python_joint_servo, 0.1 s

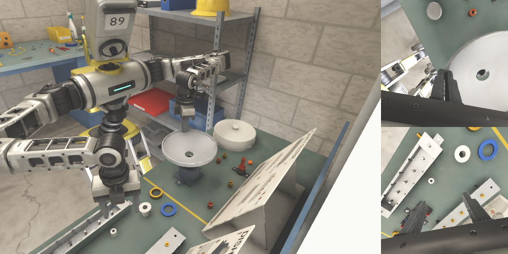R joints 96 57 -93 104 -86 92 -98, 438 -261 132, 0 0 -100, 56 83 0, 69. L joints 105 42 -92 127 103 -90 -42, 323 125 163, -1 1 -100, 81 -59 -1, 4. Torso joints 418. Base. Camera 824 -459 668, -53 65 -54, 76 65 4
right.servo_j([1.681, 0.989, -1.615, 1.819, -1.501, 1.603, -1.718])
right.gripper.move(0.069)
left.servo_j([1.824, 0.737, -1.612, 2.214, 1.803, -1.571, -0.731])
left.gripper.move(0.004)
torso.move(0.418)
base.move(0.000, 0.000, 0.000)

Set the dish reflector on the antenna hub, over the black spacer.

right.servo_j([1.681, 0.989, -1.615, 1.821, -1.501, 1.603, -1.717])
left.servo_j([1.820, 0.752, -1.610, 2.229, 1.791, -1.558, -0.731])
left.gripper.move(0.000)
